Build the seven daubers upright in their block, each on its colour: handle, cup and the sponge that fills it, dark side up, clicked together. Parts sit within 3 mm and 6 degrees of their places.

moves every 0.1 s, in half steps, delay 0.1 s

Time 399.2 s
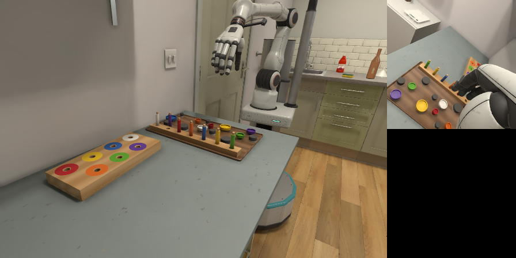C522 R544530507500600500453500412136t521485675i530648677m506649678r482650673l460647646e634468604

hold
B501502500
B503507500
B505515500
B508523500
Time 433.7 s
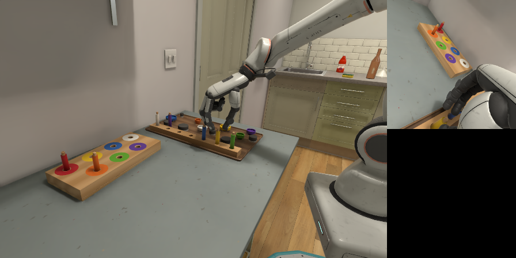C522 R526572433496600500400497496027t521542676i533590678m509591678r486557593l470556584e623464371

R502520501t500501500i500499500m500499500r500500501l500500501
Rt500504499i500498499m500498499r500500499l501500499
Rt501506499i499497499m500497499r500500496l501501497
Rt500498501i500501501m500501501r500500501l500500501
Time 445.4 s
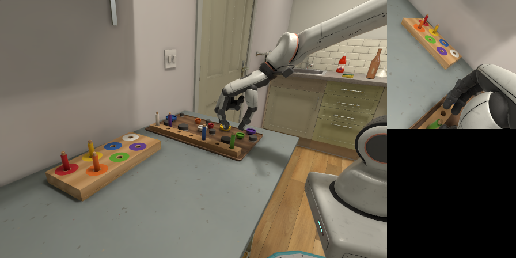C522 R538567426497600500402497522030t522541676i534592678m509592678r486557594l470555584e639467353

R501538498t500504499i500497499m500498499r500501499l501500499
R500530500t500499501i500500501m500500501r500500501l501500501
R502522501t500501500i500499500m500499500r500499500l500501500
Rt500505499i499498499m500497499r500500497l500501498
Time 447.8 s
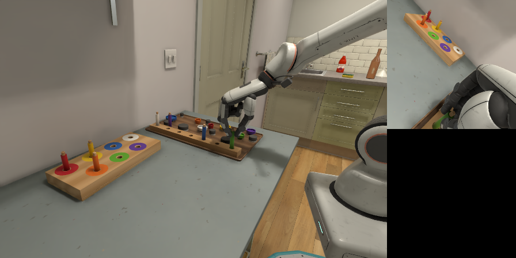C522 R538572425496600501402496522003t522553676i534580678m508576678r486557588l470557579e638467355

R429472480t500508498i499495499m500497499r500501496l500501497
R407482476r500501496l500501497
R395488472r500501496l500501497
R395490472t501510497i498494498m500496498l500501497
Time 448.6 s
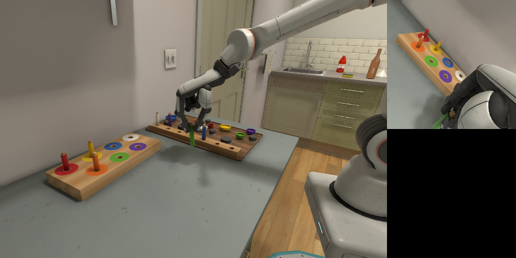C522 R499565414498600501402498522003t522553676i534579678m509576678r486559580l469559573e623464371

R395496472
R395498472
R397498470
R397498470
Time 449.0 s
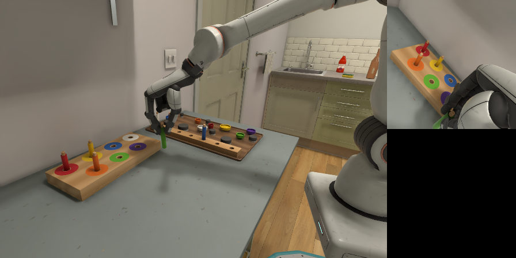C522 R476564408498600501402498522003t522553677i534579678m509577678r486561580l469559572e606466376

R398498471
R401500474
R413502478
R432504483
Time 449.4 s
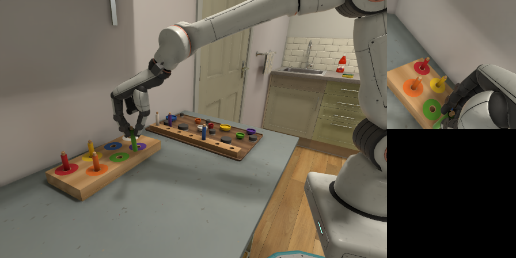C522 R454564401498600501402498522003t522553677i534579678m509577678r486561580l469559572e588472378

R456508488
R474508495
R490506500
R500500500
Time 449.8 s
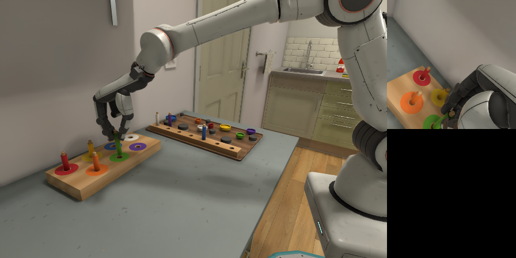C522 R444566399497600501402497522003t522553677i534579678m509577678r486561580l469559572e578477379

Ri499493497m500496499
hold
hold
hold
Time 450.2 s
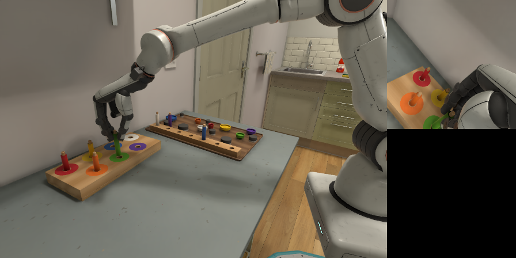C522 R444566399496600501402496522003t522553677i534579678m509577678r486561580l469559572e578477378

R503498502
hold
hold
hold
R505502504502500504500
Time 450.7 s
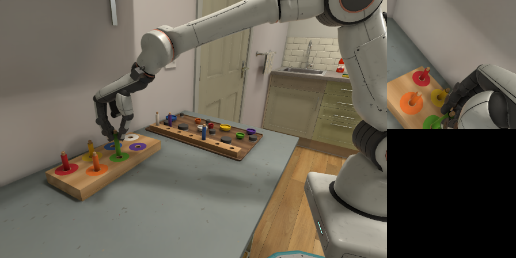C522 R444566399496600501402496522003t522553677i534579678m509577678r486561580l469559572e579476379

R508508506504500508500
R508514506
R503516502
R502522501
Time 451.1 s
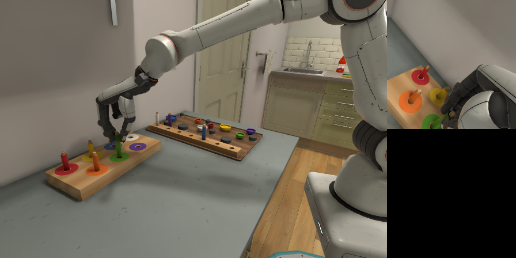C522 R445568400493600502403493522003t522553677i534579678m509577678r486561580l469559572e580476378

R503528500
R503526500
R503520500
R503512500
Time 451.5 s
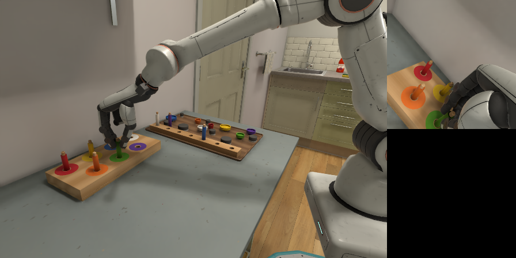C522 R445574400493600502403493522003t522553677i534579678m509577678r486561580l469559572e578477379

R502506501
hold
hold
hold
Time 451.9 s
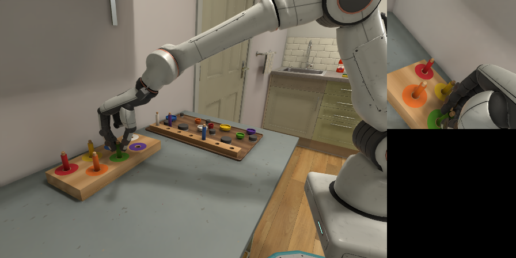C522 R445576400493600502403493522003t522553677i534579678m509577678r486561580l469559572e578477379

Rt501505499i499497499m500498499
Rt500499500i500500501m500499500
R500498500i500501500m500501500
Rt500499500i500502500m500502500
R499500502t500498500i500502499m500503500
R496498502t500497500i500503500m500504500
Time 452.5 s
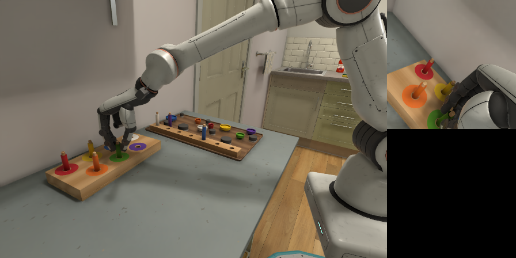C522 R445576400493600502403493522006t522552677i534581678m509578678r486561580l469559572e578477379

Rt500492500i500509500m500512500r500499502l500498504
R500496503t500490500i499511500m500514500r500497509
R508488516498500496500i499508500m500510500r500499507l501498508
R517480534498500493500t500496500r500499504l501499506
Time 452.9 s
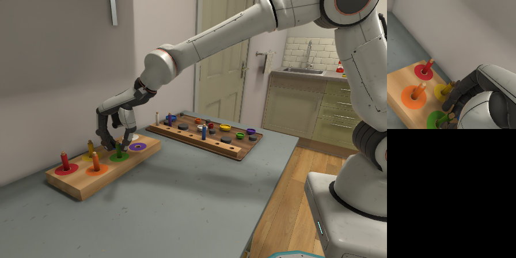C522 R444576400493600502403493522023t521544677i534589678m509589678r486559583l469557575e577478379

R533476559496502495500r500500503
R549478577l500500502
R565478586500504500500r500500503l500500503
R572480584r500500503
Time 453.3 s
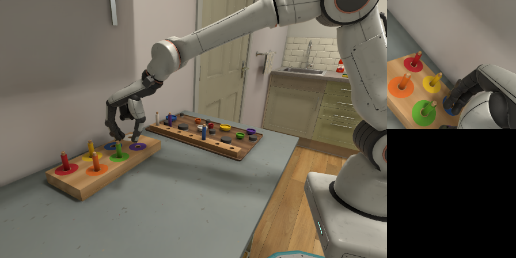C522 R450572412496600500403496523030t521540677i533592678m509593678r486558589l469556581e580476382

R580482580500504500500
R587486573501506498500r500499502l501499501
R593486563501506498500r500499502l501499501
R597486555500504497500
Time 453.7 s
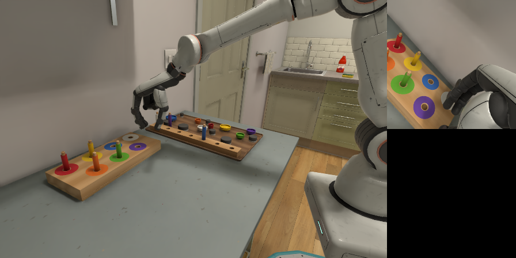C522 R467568429496600501404496526031t521540677i533592678m509593678r486558592l469556584e592471385

R603490547500504497500
R607492538500504497500
R610492525500504497500
R609494516500504497500
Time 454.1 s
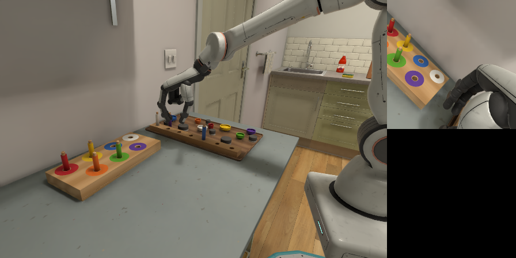C522 R488566440495600501404495529031t521540677i533592678m509593678r486557593l470555585e605467382

R595498508
R578500505501502496500
R554504502
R534506499
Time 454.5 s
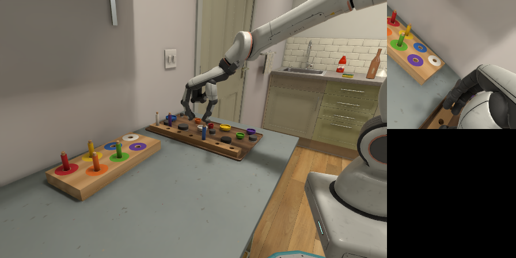C522 R509565443495600501405495531031t521540677i533592678m509593678r486557593l470555585e618464375

R516504499500500497500
hold
hold
R501500498
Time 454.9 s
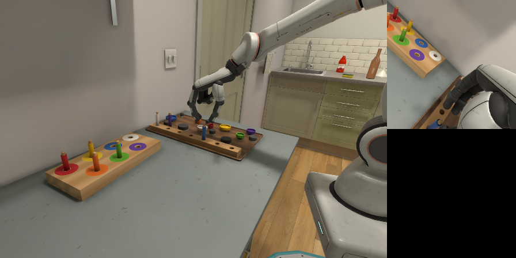C522 R513566443496600501405496532031t521540677i533592678m509593678r486557593l470555585e620464373

R501502498t500503500i500498500m500498500
R501514496t500505499m500497499l500500499
R502528494t500502500m500498500l500501500
R502538497m500499500l501500500
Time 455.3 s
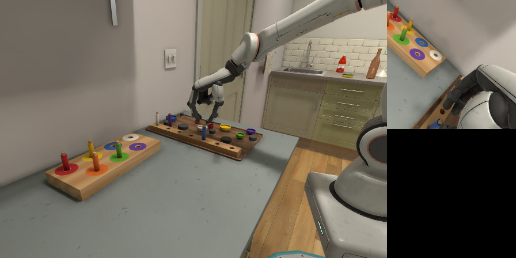C522 R513567442497600501405497532027t521543677i533591678m509591678r486557593l470555585e620464374

R501538498l500500501
R501530498
R501518498
R501508498
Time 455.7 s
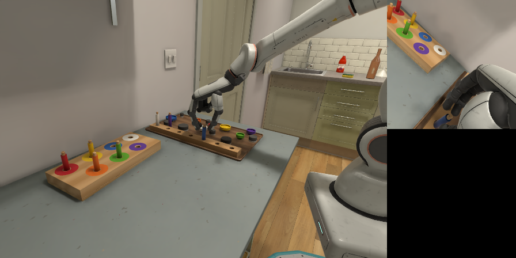C522 R513575442497600501405497532026t521543677i533590678m509590678r486557594l470555585e617464376

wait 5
R501500498
hold
hold
R500498500
hold
Rt500506500i500495500m500495500
R501502498
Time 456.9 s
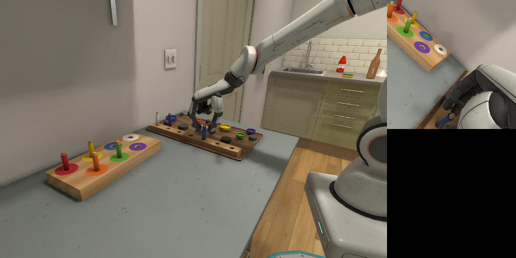C522 R513576442497600501405497532026t521543677i533590678m509590678r486557594l469555585e617464376

Rt500506500i500495500m500495500
Rt500505500i500495500m500495500
Rt500505500i500495500m500495500
Rt500505500i500494500m500494500
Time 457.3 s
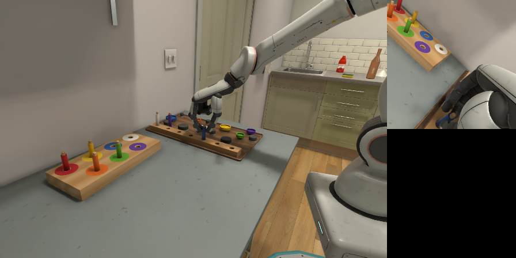C522 R513577442497600501405497532013t522550677i533584678m509584678r486557594l469555585e617464376

Rt500505500i500494500m500494500
Rt500500499i500494500m500499500
Rt500504498i500498499m500498498
Rt500509497i499498498m500496497r500500498l501500498
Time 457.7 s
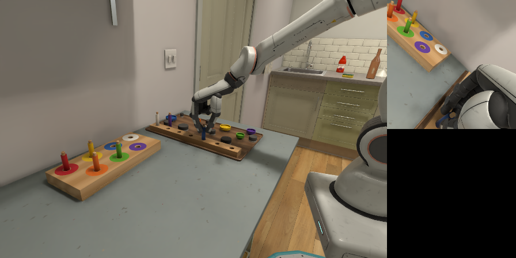C522 R513577442497600501405497532006t522551678i534578679m509580679r486557594l469555585e617464376

Rt501514496i499498498m500494497r500500496l501501496
Rt501511498m500496499
R502490501i499496499r500500496l501501496
R502474501t500509498m499495498r500500496l501501496
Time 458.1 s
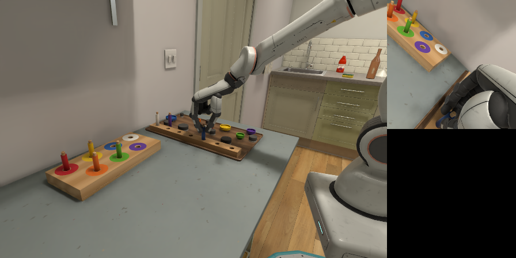C522 R513577442497600501405497532004t522554677i534579678m509580678r486557590l470556582e617464376

R491458498t500508497r500500496
R475450490r499501496l500501497
R448454482t501509497m500494497r499501496l500501497
R423472475t500508498r499501496l500501497
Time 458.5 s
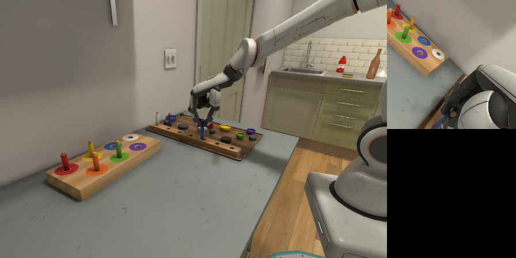C522 R511569441497600501405496532004t522554677i534579678m508580678r486557585l470557577e618464375

R404486471m500495498r500501496l500501497
R397490470t500509497l500501497
R398492469t501511497m500494498r500502498l500501498
R398494469t501512496i499495498
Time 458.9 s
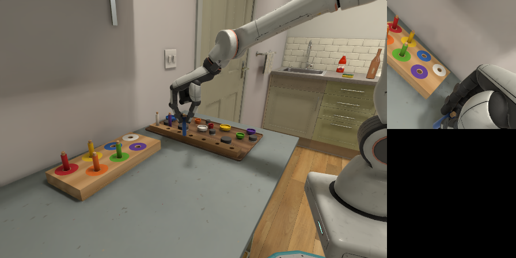C522 R492565435498600501405498532004t522553677i534578678m509580678r486558581l469559573e609466379

R398496469m500493497r499502499
R398498469r499502499
R398498469
R401498468
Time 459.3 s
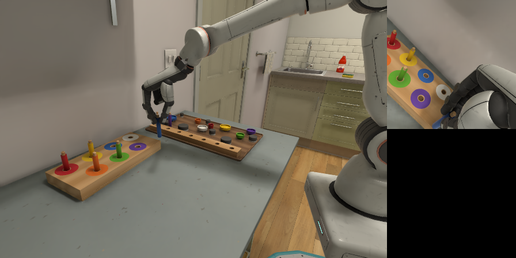C522 R469564428498600501405498532003t522554677i534578678m509580678r486560580l469560572e594470383

R398500469
R402502469
R410504473
R426504478
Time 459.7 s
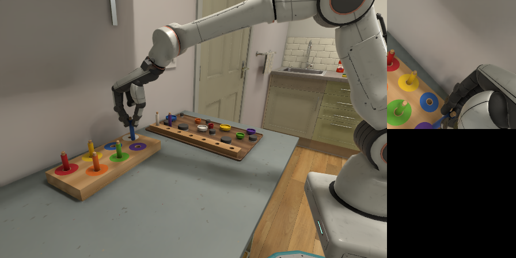C522 R447564421498600501405498532003t522554677i534578678m509580678r485561579l469560572e577478385

R447506484
R466508489
R482506496
R494502501
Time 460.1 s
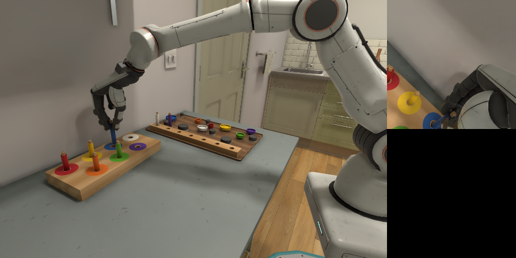C522 R434566417498600501405498532003t522554677i534578678m509580678r485561579l469560572e567485385

Rt500508498i499497499m499495498
hold
hold
hold
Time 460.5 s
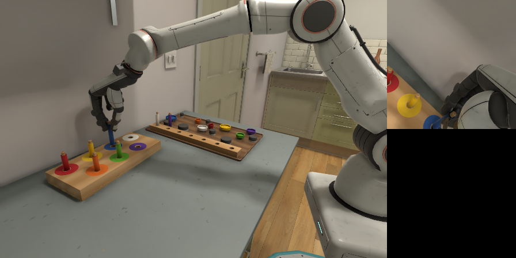C522 R433567417497600501405497532004t522553677i534578678m509580678r485561579l469560572e567486385

hold
R504496501
hold
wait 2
R503504502500500503500
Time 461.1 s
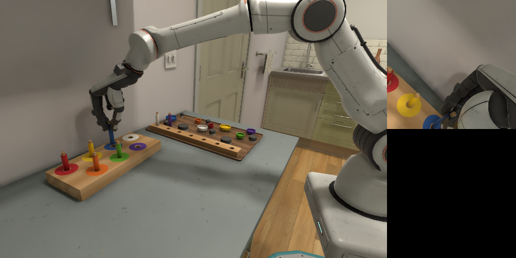C522 R433566417497600501405497532004t522554677i534578678m508580678r485561579l469560572e567485385

R505510504502500504500
R505514504
R502518501
R502524501
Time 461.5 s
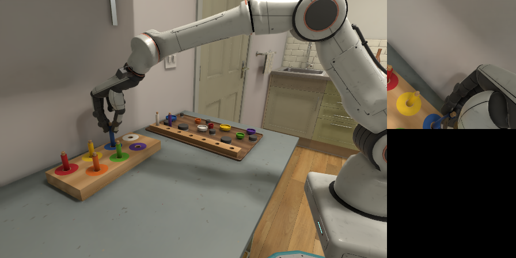C522 R434568417495600502405495532004t522554677i534578678m508580678r485561579l469560572e568485385

R503528500
R503524500
R503520500
R502512501
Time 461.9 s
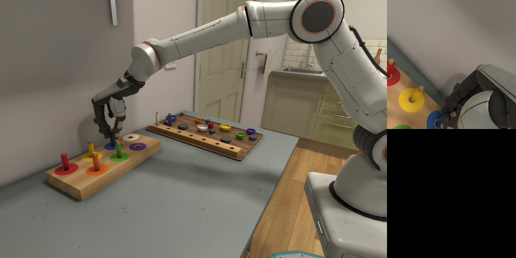C522 R433574418495600502405495532004t522554677i534578678m508580678r485561579l469560572e567486385

R502506501
R503504500
hold
Rt500510497i499496499m500494497
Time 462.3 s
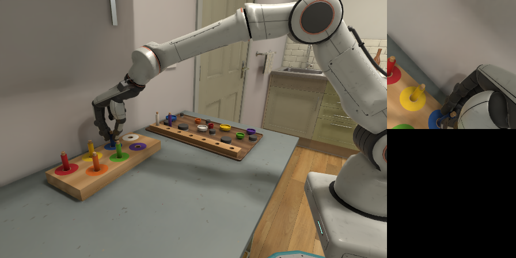C522 R433576417495600502405494532004t522554677i534578678m508579678r485561579l469560572e566486385

Rt500511497i499495499
Rt500509497i499496499m500495498
R503502500t500503499i500499499m500498499
R503500500t500499500i500501500m500501500
R502500501t500499500i500502500m500502500
R500500503t500498500i500502500m500502500
R499500502t500498500i500503500m500503500
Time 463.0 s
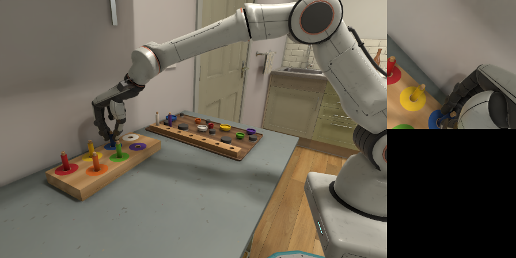C522 R433576418495600502405495532007t522552677i534580678m509581678r485561579l469560572e566486385

R496498502t500494500i500506500m500506500r500499502l500499502
Rt500490500i500511500m500510500l500500504
R499494502m500509500r500497508l500498505
R502480504498500499500r500498505l501497508
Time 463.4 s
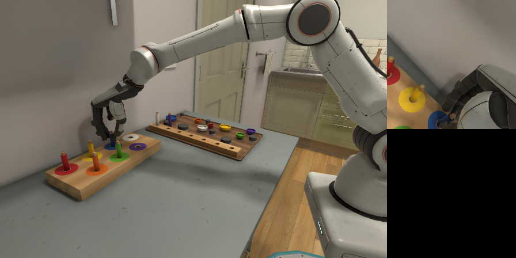C522 R432576418495600502405495532023t522544677i534588678m509589678r486560582l468559575e565487386

R507466511497502498500i500502500r501496506
R522450527498504499500r501498505l501500504
R538446545500506500500r500498504l501500502
R553454562500512500500r500500503l501500502
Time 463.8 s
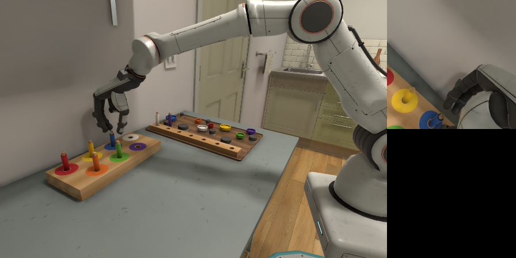C522 R435568422496600501406496534030t522541677i534592678m509593678r486556590l469557582e567486386

R562470574498518499500r500501502
R565482579500520497500r500501502l501499501
R565490579501522498500l500499501
R566494582501524498500r499501502
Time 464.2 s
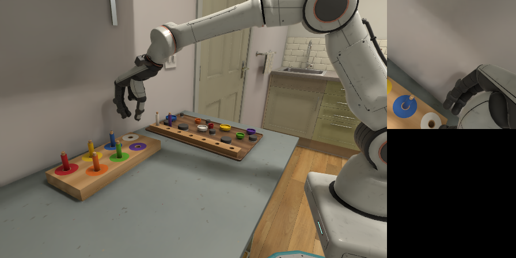C522 R448563438497600501411496546030t522541677i534592678m509593678r486556593l470556584e575480389

R566498582501524498500
R567500580501524498500
R567504577501522498500
R564504578501520498500l501500500
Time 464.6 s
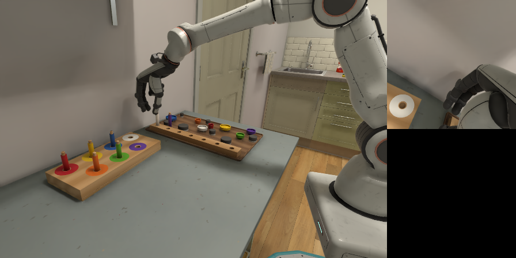C522 R462563456497600502421496561030t522541677i534592678m509593678r486557594l469555585e582477391

R561508575501518498500
R552510563501514498500
R542510548501510498500
R528510532
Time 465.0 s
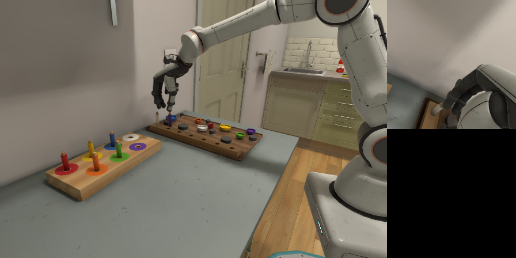C522 R473565471497600502429497570030t522541677i534592678m509593678r486557594l470555585e586476395

R516508518501502498500
R508504509
hold
hold
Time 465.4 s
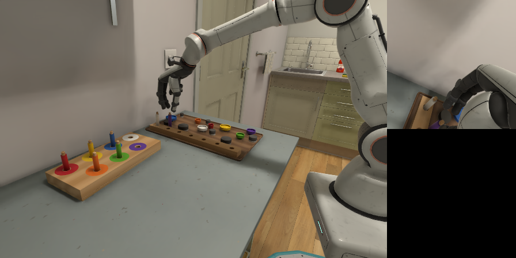C522 R477566475498600502430497571030t522541677i534592678m509593678r486557594l470555585e587476396

hold
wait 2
R502500497
hold
R501498498
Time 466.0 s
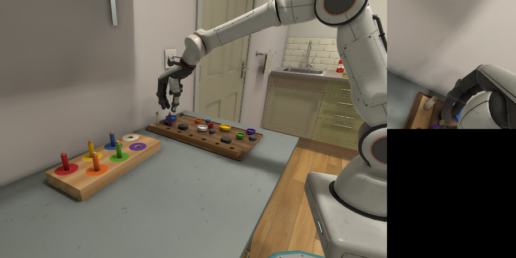C522 R477567474498600502430497571030t522541677i534592678m509593678r486557594l470555585e586476396

hold
hold
R494496498500506500500t500502500i500498500m500497500
R486494499502512501500t500505499m500498499r500500499l500500499
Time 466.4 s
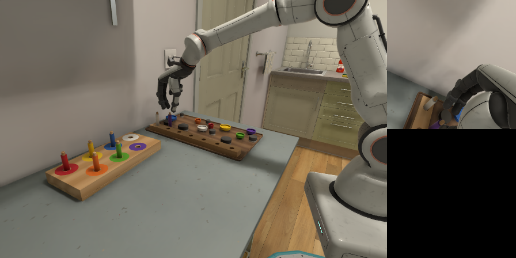C522 R476566474498600502430497572030t522541677i534592678m509593678r486557594l470555585e586476396

R480496500500518500500t500502500m500498500l501500500
R477496500500524500500l501500500
R476494499500528500500
R476494499500530500500
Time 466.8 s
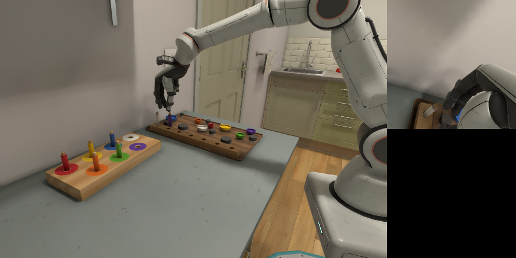C522 R471566475498600502442497582025t522543677i534590678m509590678r486557593l470555584e582478396

R474496500503530500500
R477498500503530500500
R478498498500524500500
R482500501500518500500
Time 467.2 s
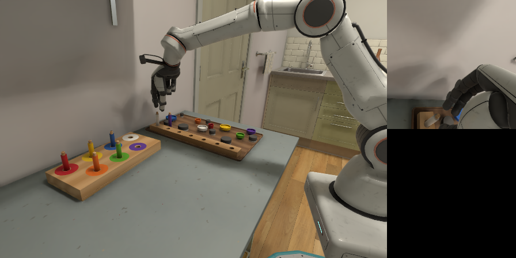C522 R466565475498600503462496593025t521543677i534590678m509590678r486557593l470555584e575483396

R487504500501512498500
R491506498501508498500
R496504499
hold
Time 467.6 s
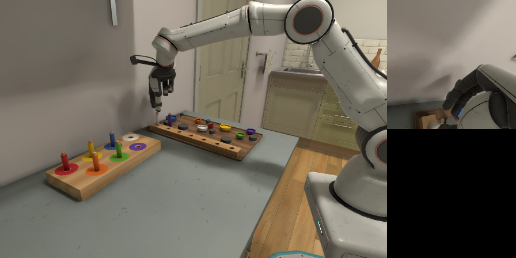C522 R463566475499600503470497595025t521543677i534590678m509590678r486557593l470555584e570487397

hold
hold
R503512500
R503528500
R503536500
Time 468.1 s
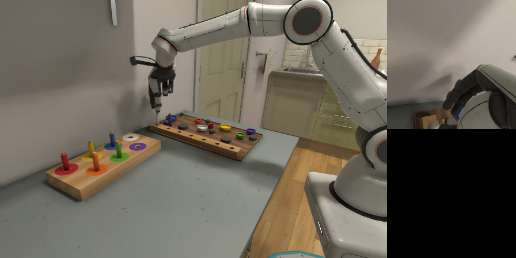C522 R463567475499600503470496595025t521543677i534590678m509590678r486557593l470555584e570487397

R501534498
R501526498
R501518498
R503508500
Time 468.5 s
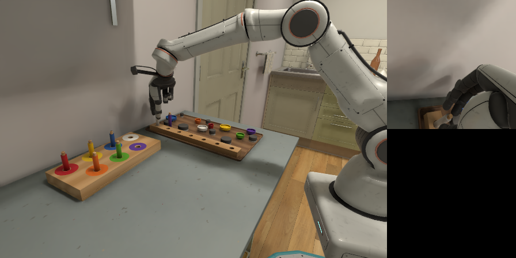C522 R463575475499600503470497595025t521543677i534590678m509590678r486557593l470555584e568488398

R503502500
hold
hold
R501500498t500506500i500495500m500495500
hold
